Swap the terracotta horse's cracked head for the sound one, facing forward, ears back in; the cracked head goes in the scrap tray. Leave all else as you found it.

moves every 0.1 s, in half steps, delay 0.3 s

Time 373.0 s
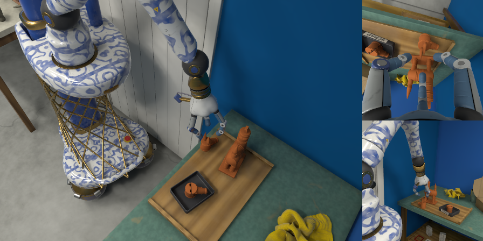C553 R531692385524595478584491554053t500465647i530517647m470517647e466572420

R498534499t500505499i494497498m506497498
R500552500t500502500i498499500m502499500
R500560500t500502499i497498499m503498499
R497558501499498502500t500506499i492496498m507496498
R499548502t500500501i501501501m499500501
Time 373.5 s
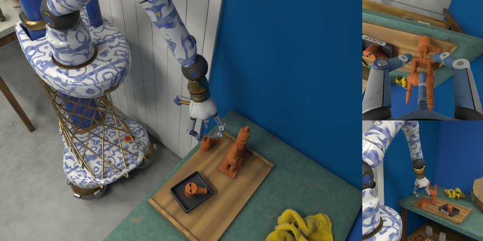C553 R531698385524595479584491553045t500468646i526515646m474515646e469575419

R500536500i503502501
R500530500t500500501i501500502m500500502
R500518500t500505500i496498500m504498500
R500510500t500506500
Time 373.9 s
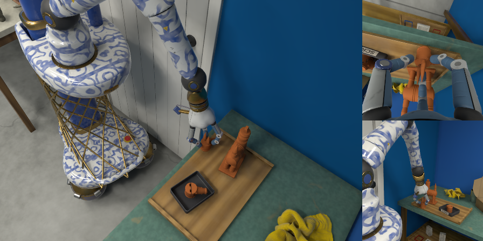C553 R530709385523595478584492554043t500470647i525515646m474514646e475582419

Rt500505500i495497500m505497500
Rt500501499i498499499m502499499
Rt500505498i493496497m508496497
Rt500509496i488493494m513494494
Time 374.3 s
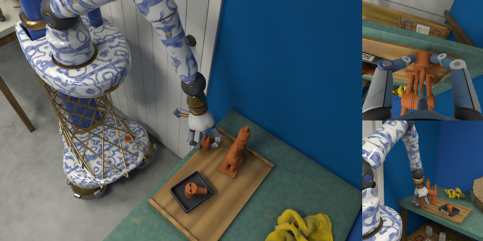C553 R530712385523595478584492554037t500474647i523513647m476513647e476584419

Rt500511496i486492494m515492494
hold
hold
R500480500500498500500m514493494
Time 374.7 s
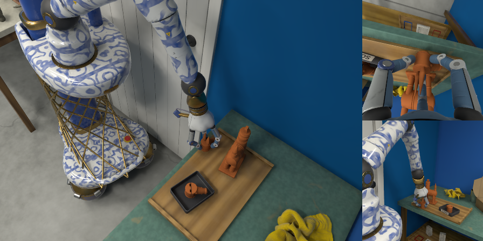C553 R530712385523595478584492554035t500475646i522512646m477512646e476584419

R500458500500492500500
R501430498500484500500
R505410496500478500500
R511398493500474500500
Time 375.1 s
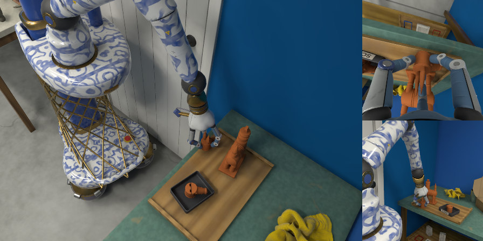C553 R531708385524595479582492556034t500475646i523512646m478512646e474581418

R520394491500472500500
R529396488500470500500
R538402484500468500500i485494494
R553410479500466500500
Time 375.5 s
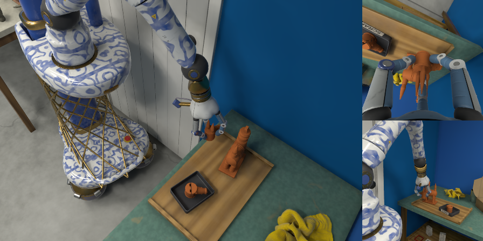C553 R533687384527595483571492570034t500475646i523512646m478512646e461571413

R565420475500468500500
R574442473503478499500
R574462473
R558488480
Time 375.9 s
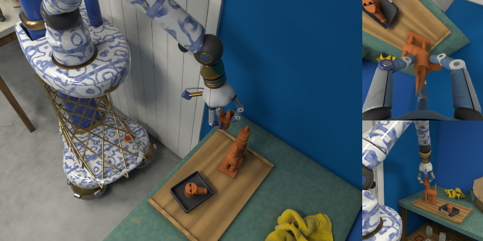C553 R544668380530595490552493585034t500475646i523512646m478512646e456571407

R536506487498500499500
R516508494
hold
hold
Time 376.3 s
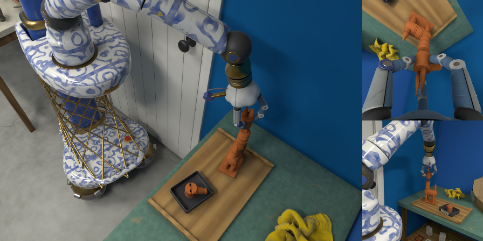C553 R556665376530595492549492587034t500475646i523513646m478512646e463580404

hold
hold
hold
hold
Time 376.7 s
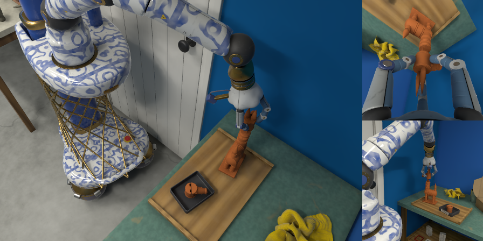C553 R557665376531595492549492587034t500475646i523513646m478512646e464581404

R500500500
R502502501503498499500
R502506501504498500500
R500506500
R500506500502500501500i484495494
hold
R500502500
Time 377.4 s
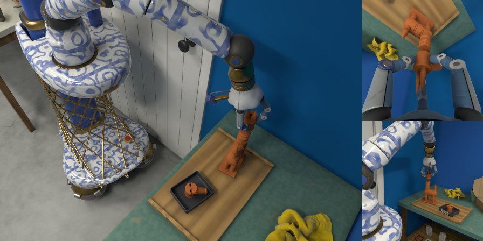C553 R557666376530595494548490587034t500475646i523513646m478512646e464582403

R500502500
R499504502
hold
R500502500
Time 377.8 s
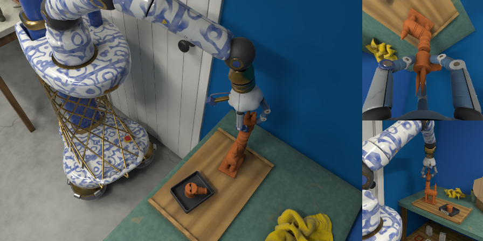C553 R557667376530595494548490587034t500475646i522513646m478512646e464583403

R500504500
R500508500
R500508500i485493493
R500508500
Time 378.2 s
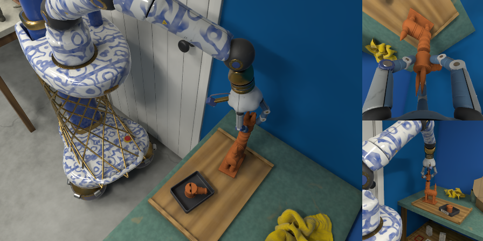C553 R557668376530595494548490587034t500475646i522513646m478512646e464583403

R500508500
R498506499
R498506499
R500506500
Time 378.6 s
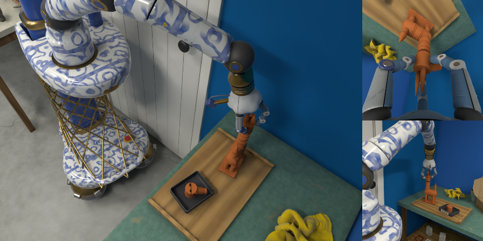C553 R557670376530595494548490587034t500475646i522513646m478512646e465584403

R500506500
R500504500i485493494m514494494
hold
hold
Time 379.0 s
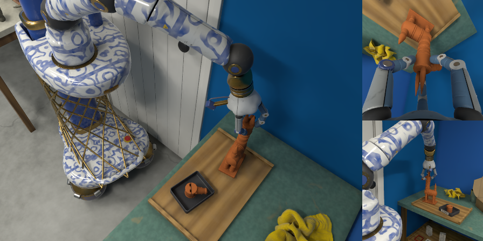C553 R557671376530595494548490587034t500475646i522513646m478512646e465584402

R500502500t500507498i489495496m511495496
Rt500502499i496498499m504498499
Rt500499500i501500500m499500500
Rt500499500i501501500m499500500
Rt500498500i501501500m499501500
Rt500497500i502501500m499501500
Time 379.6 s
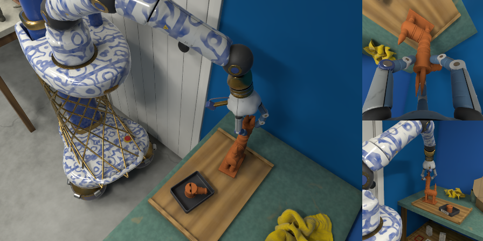C553 R557672376530595494548490587036t500475646i523514646m476513646e465584402

Rt500496500i503501500m498502500
hold
Rt500498500
hold
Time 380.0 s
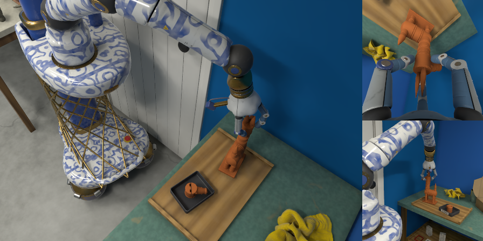C553 R557672376530595494548490587042t500471646i525515646m474514647e465584402

R500496500t500499500i501500500
R500480500
R500460500
R497444501
R496432502
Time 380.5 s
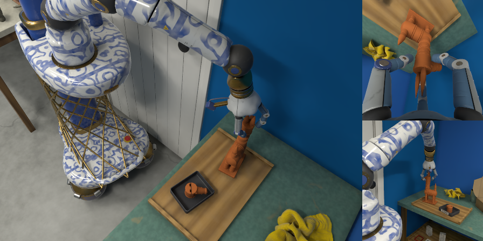C553 R557671376530595494548490587045t500469646i527515646m473515647e465584403

R487418509496500502500
R474410515493500503500
R459414524492500505500
R451428526492500505500
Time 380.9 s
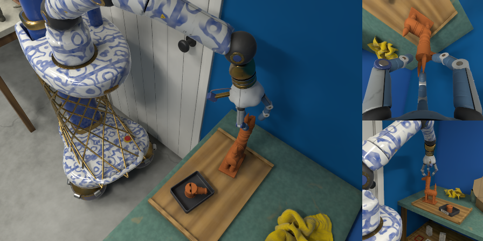C553 R557659376530595494548491587046t500469646i527515646m473515647e462578405

R456454522494500506500
R468478517495500504500
R485494509
hold
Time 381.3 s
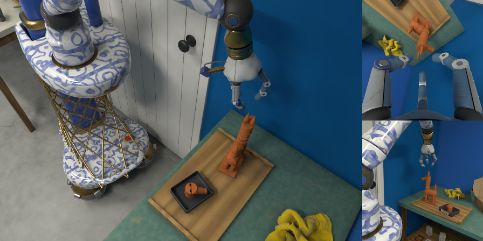C553 R548642381528595488548497588046t500469646i527515646m473515647e453566413

hold
hold
hold
hold
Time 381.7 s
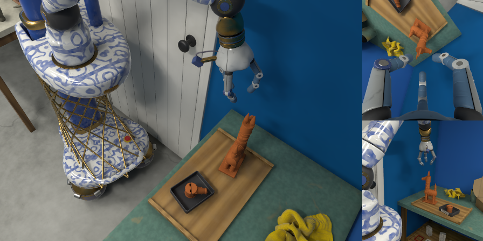C553 R545641382526596487548499588046t500469646i527515646m473515647e452565414

hold
hold
hold
hold
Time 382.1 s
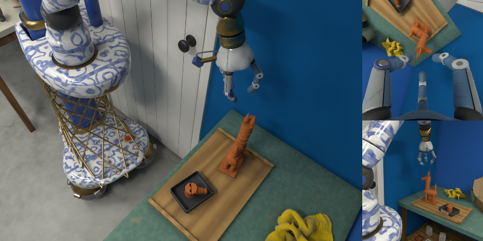C553 R545641382526596487548499588046t500469646i527515646m473515647e452565414

hold
hold
hold
hold
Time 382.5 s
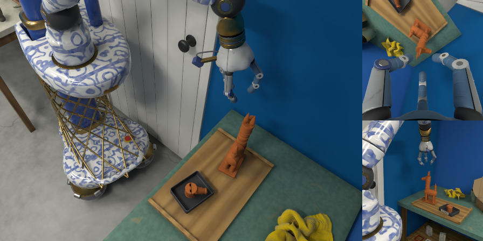C553 R545641382526596487548499588046t500469646i527515646m473515647e452565414

done
